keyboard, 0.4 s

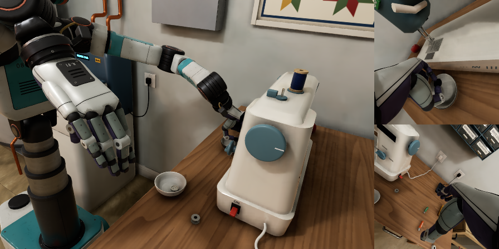R -121 216 319, 0 100 0, 86 0 -51, 93, tips 15 -10 122, 21 103 119, 4 105 123, -13 105 119, -28 101 98. L 197 434 732, 0 100 0, -97 0 -25, 1, tips 17 -32 105, 19 -62 104, 7 -33 70, -8 -29 64, -17 -30 57. Camera 470, 3 46 89, 100 -6 0

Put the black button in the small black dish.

L> f4 x1
